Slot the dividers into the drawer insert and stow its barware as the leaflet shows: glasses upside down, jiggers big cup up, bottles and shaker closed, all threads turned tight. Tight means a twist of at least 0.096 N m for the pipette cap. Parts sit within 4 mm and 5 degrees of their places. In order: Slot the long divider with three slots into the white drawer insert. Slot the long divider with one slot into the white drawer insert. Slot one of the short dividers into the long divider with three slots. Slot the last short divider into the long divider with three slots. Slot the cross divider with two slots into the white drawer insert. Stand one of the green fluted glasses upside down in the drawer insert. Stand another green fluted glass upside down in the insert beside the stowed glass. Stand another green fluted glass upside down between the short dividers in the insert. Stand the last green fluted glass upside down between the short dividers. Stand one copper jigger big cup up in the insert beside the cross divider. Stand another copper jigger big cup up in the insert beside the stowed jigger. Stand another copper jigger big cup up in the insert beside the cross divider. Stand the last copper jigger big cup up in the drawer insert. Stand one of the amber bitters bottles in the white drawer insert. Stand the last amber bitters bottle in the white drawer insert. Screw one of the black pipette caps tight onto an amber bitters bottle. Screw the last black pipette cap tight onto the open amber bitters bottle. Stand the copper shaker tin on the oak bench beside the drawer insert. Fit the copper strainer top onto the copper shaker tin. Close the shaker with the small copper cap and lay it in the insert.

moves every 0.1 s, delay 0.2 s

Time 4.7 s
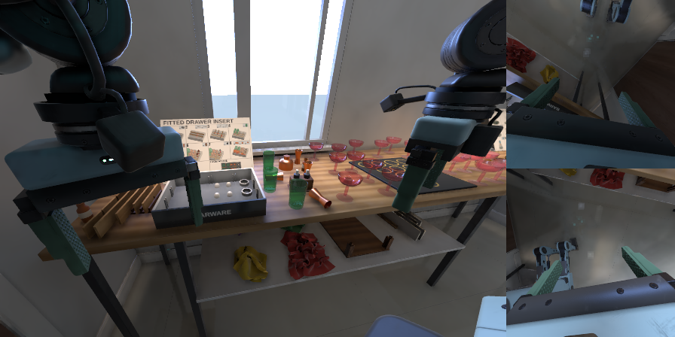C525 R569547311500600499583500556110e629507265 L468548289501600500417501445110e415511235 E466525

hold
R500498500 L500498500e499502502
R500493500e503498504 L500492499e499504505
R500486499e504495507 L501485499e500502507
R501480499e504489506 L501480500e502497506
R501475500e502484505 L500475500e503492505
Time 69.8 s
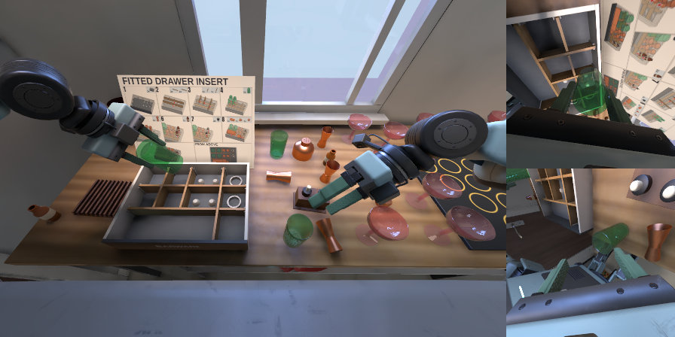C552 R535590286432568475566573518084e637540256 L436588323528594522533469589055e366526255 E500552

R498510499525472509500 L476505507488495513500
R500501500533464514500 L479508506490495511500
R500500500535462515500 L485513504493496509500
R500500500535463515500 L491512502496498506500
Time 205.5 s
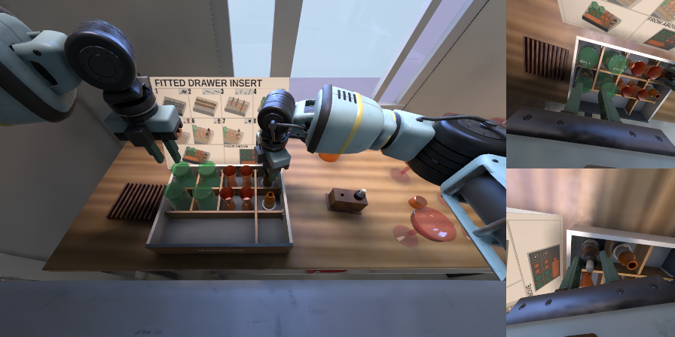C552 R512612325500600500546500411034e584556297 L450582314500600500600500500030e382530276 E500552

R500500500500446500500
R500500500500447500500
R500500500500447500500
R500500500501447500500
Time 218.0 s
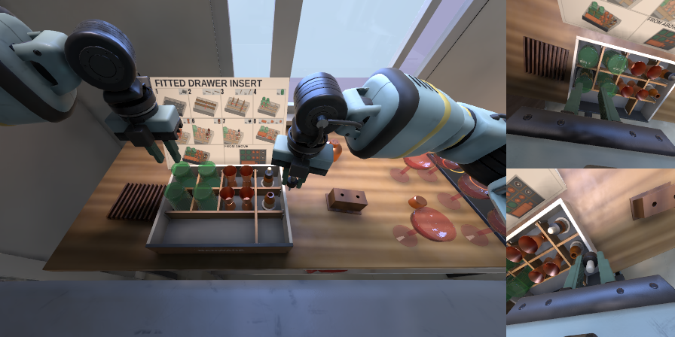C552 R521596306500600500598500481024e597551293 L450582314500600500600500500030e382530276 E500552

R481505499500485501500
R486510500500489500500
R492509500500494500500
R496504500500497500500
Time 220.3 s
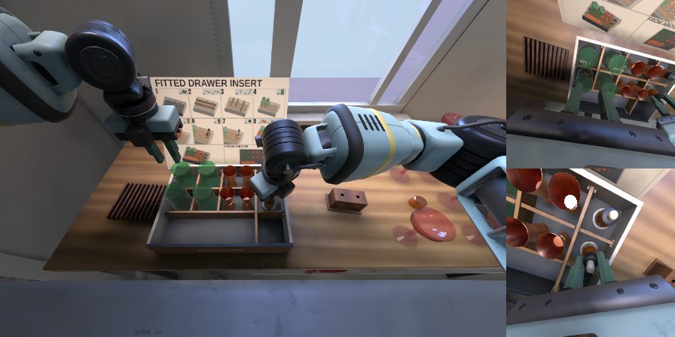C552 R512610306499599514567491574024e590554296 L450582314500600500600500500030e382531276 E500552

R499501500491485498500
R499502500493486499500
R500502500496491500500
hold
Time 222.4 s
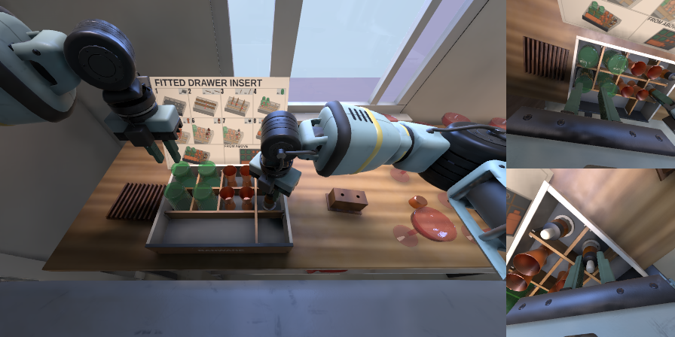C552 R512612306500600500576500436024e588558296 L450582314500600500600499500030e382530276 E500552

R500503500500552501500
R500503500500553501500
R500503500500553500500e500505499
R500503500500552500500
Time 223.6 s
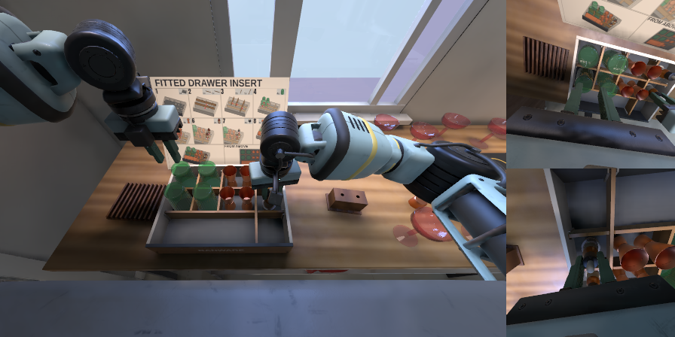C552 R512612306500600500400500494024e587567294 L450582314501600500600499500030e382530277 E500552

R500504500500552500500e502496501
R500504500500553500500e501501500
R500504500500553500500
R500504500501549500500
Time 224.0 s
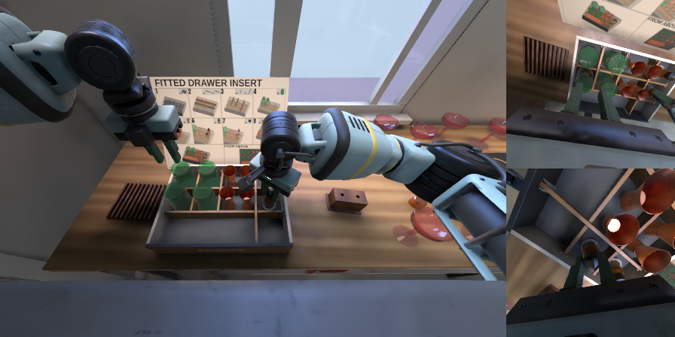C552 R512612306500600500433500574024e588567294 L450582314501600500600499500030e382530276 E500552

R500504500501530500500
R500504500500511500500
hold
R500503500500500500500
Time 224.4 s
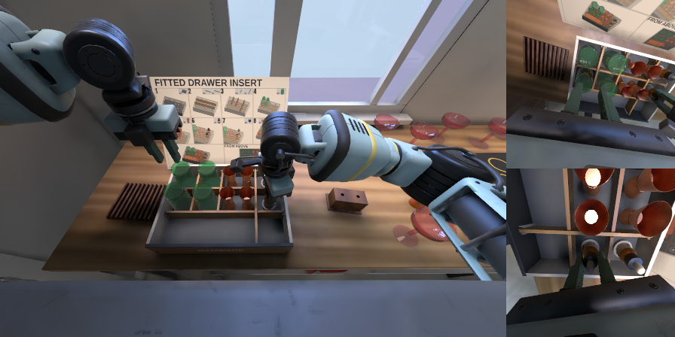C552 R512612306500600500473500596024e587569294 L450582314500600500600500500030e382530276 E500552

hold
R500502500
R500501500500500500510
hold
R500500500
hold
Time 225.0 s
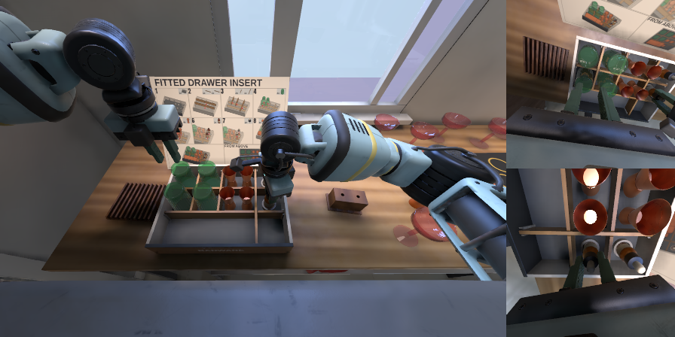C552 R512612306500600500474500597033e587569293 L450582314500600500600500500030e382530276 E500552

R500499500500496500500
R500500500500477500500
R500500500500457500500
R500500500500449500500
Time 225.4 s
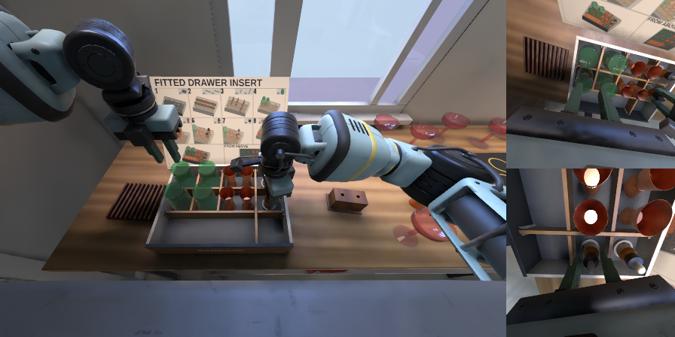C552 R512612306500600500467500594034e587569294 L450582314500600500600500500030e382530276 E500552

R500500500500448500500
R500500500500447500500
R500500500500447500500
R500500500500447500500e500489502
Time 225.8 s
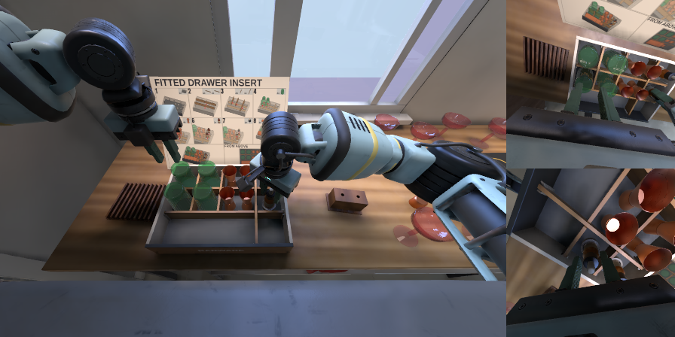C552 R512612306500600500411500545034e588566294 L450582314500600500600500500030e382530276 E500552

R501500500500447500500
R501500500500447500500
R500501500500447500500
R499500501500447500500
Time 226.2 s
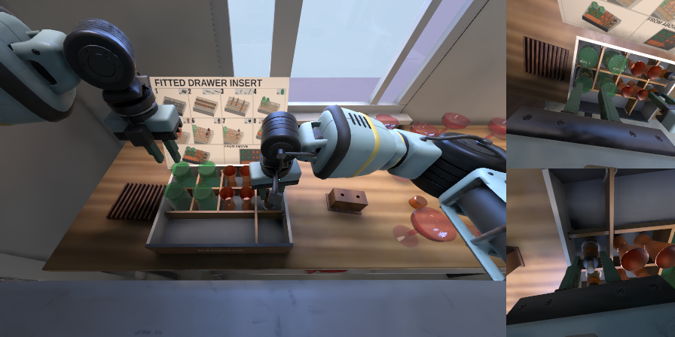C552 R512612306500600500403500476034e588563295 L450582314501600500600499500030e382530276 E500552

R500500500500447500500
R500500500500447500500
R500500500500447500500
R500499500500447500500
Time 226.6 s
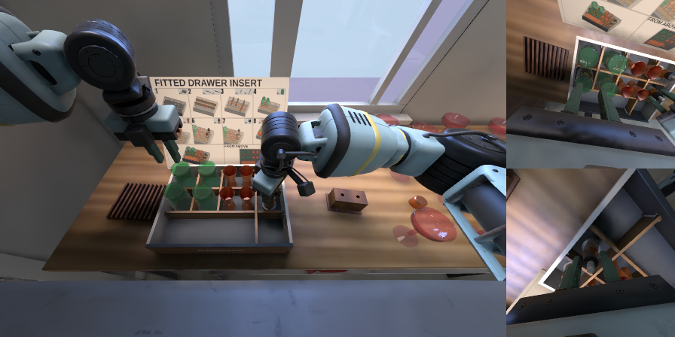C552 R512612306500600500451500413034e589561295 L450582314500600500600500500030e382530276 E500552

R500500500500447500500
R500500500500447500500e500492501
R500500500500447500500
R500500500500447500500
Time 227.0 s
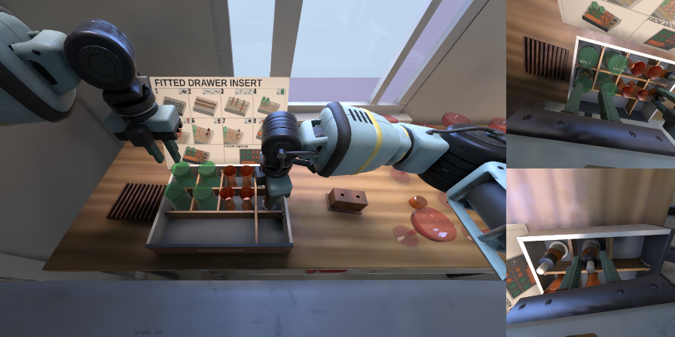C552 R512612306500600500529500404034e589559295 L450582314500600500600500500030e382530276 E500552

R500501499500447499500
R500500500500447500500
R499499500500447500500
R500500500500447500500
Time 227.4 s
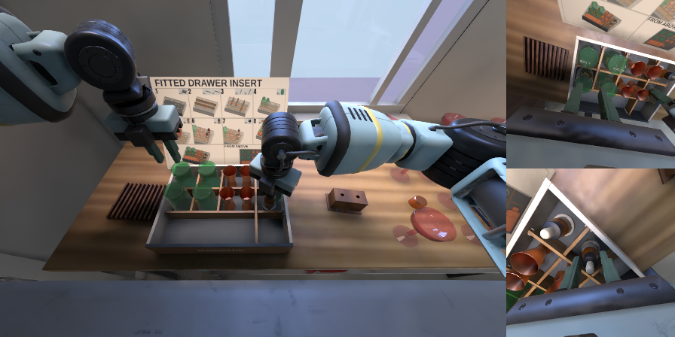C552 R512612306500600500589500455034e589556296 L450582314500600500600500500030e382530276 E500552

R500500500500447500500
R500500500500447499500e500493501
R500500500500450499500
R500500500500469500500
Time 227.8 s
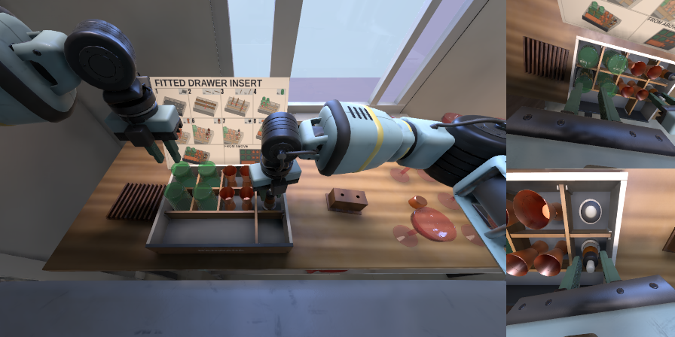C552 R512612306500600500594500534034e589555296 L450582314500600500600500500030e382530276 E500552

hold
R500500500500499500500
R500500500500500500465
hold
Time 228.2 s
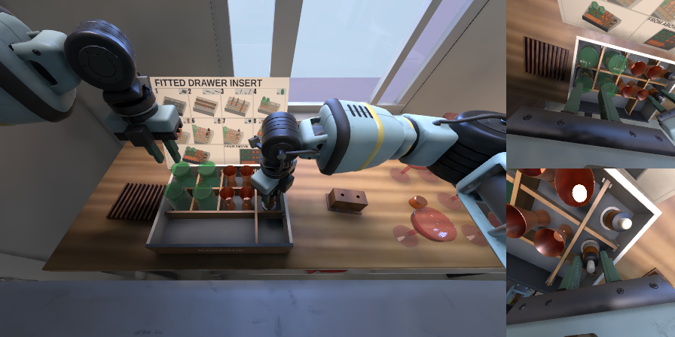C552 R512612306500600500568500573034e589553296 L450582314500600500600500500030e382530276 E500552

hold
hold
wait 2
R500500500500511500500
R500501500500522500500
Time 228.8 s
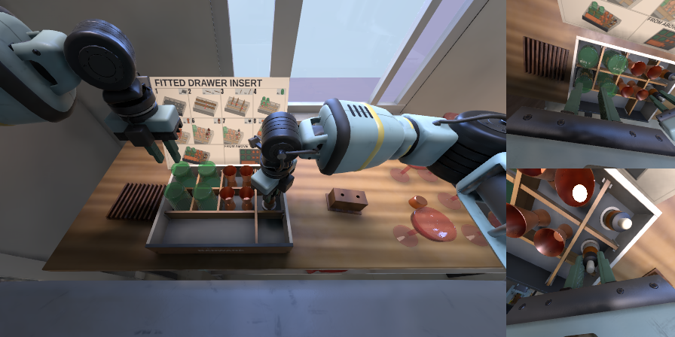C552 R512612306500600500568500573024e589553296 L450582314500600500600500500030e382530276 E500552

R500501501500526500500
R500502501500527500500
R500502501501527500500
R500503500501526500500
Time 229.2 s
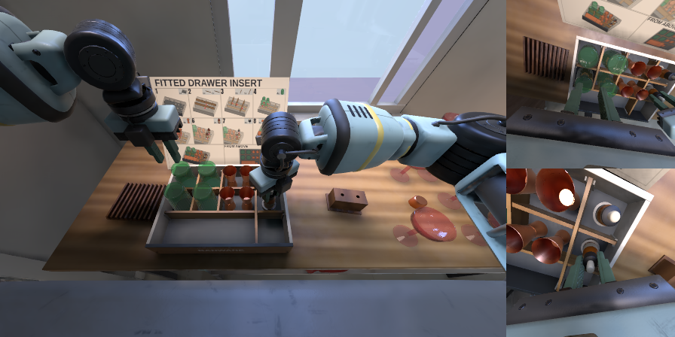C552 R512612306500600499588500548024e589554296 L450582314500600500600500500030e382530276 E500552

R500503500500526500500
R500504501500528500500
R500504501500538500500e500501500
R500504500500548500500
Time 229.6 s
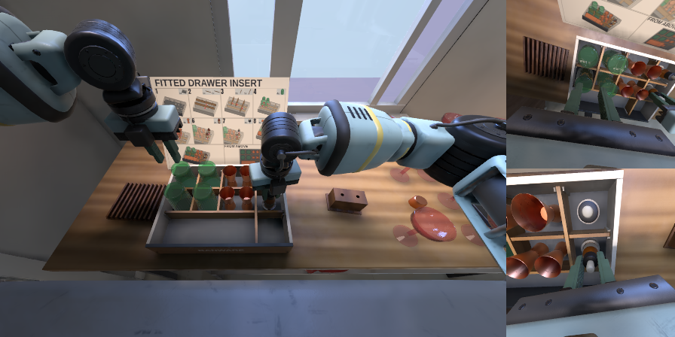C552 R512612306500600500599500515024e589555296 L450582314500600500600500500030e382530276 E500552

R500504500501552500500
R500504500501553500500
R500504500500553500500
R500504500500553501500
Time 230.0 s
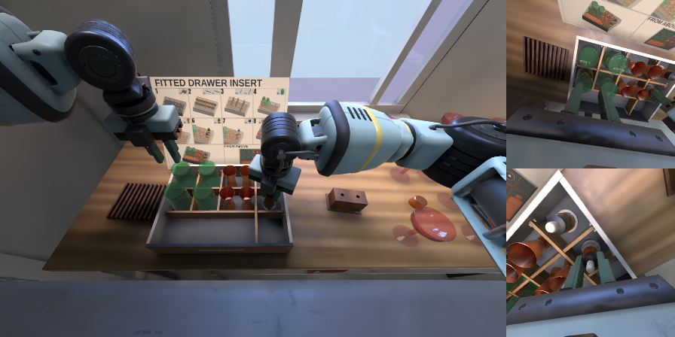C552 R512612306500600500586500450024e588556296 L450582314500600500600500500030e382530276 E500552

R500504500500553501500
R500504500500553500500
R500504500500553500500e500505499
R500504500500553500500e501504499
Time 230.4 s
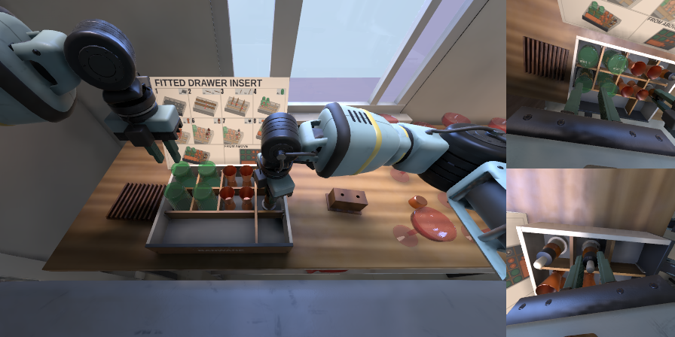C552 R512612306500600500523500403024e589559295 L450582314500600500600500500030e382530276 E500552

R500504500500553501500
R500504500500553501500
R500505500500553500500
R500505500500554500500
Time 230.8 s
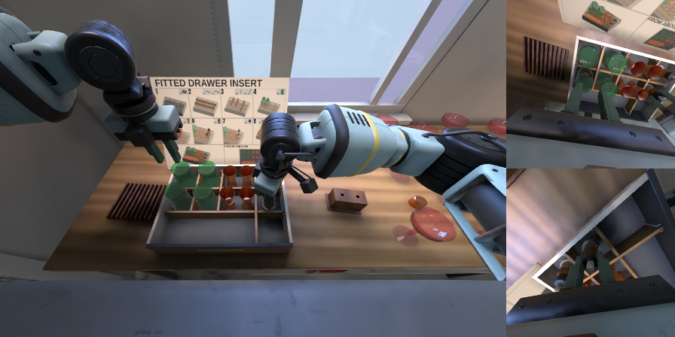C552 R512613306500600500446500416024e588561295 L450582314500600500600500500030e382530277 E500552

R500505500500554501500
R500506500500553501500
R500506499500553500500
R500507499500554500500e499509498
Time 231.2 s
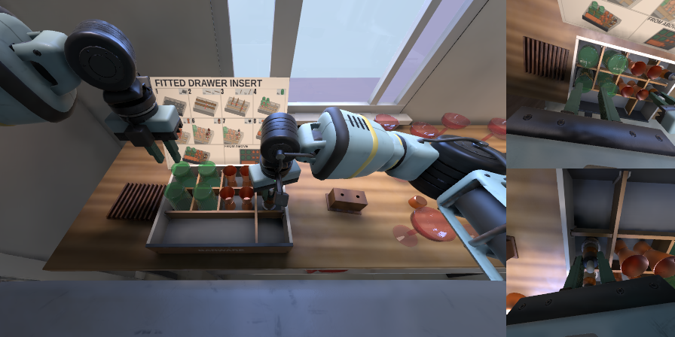C552 R512613306500600500402500481024e588565295 L450582314501600500600499500030e382530277 E500552

R500507500500553501500e500508498
R500507501500553500500
R500507500500554500500
R500507499500550500500
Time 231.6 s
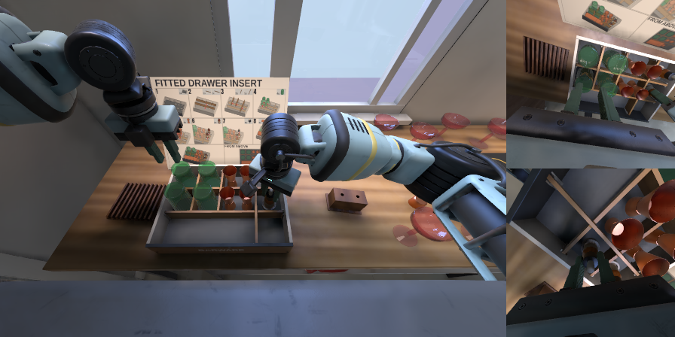C552 R512613306500600500419500558024e588568294 L450582314501600500600499500030e382530277 E500552

R501507500500531500500
R500507500
R500507500500502500500
hold
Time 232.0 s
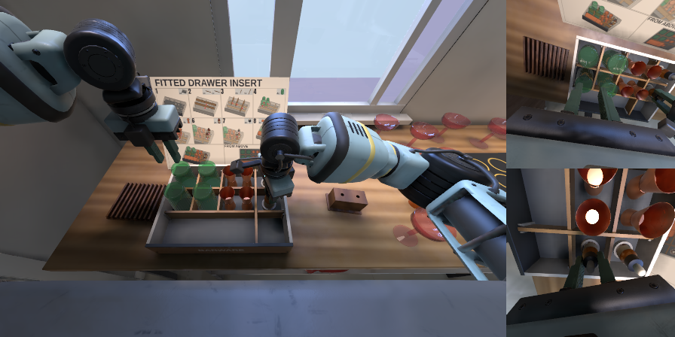C552 R512613306500600500472500596024e587571293 L450582314501600500600499500030e382530277 E500552

hold
R500504500
R500501500500500500513
R500500500
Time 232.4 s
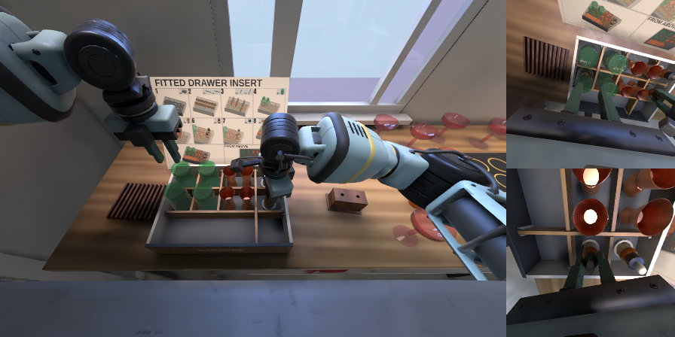C552 R512613306500600500474500597024e587571293 L450582314500600500600500500030e382530277 E500552

R500500500
hold
R500498500 L497500503501500500540
R500486500e501488503 L484502517506500500540
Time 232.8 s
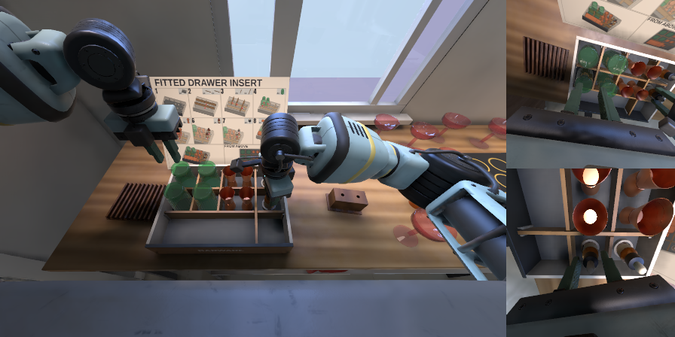C552 R512613306500600500474500597037e587571293 L450582314500600500600500500030e382530276 E500552

R502474502500499500500e503473506 L471503532511500500540
R511474511500494500500e511473503 L464504538513501500540
R522481520500490500516 L464504538513501500531
R532490528499487500500 L464503539513500500500
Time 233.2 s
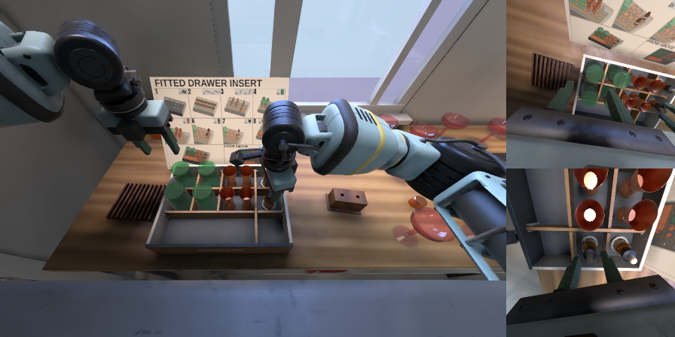C552 R513605307500600501472499596037e588565295 L441583324501599511600499500068e379532274 E500552

R537497532499484500500 L464502538514500500500e487506486
R538500534500483500500 L464503538514501500500e488505487
R538500534501483500500 L464502538514501500500
R538500534500484500500 L465503539514500500500
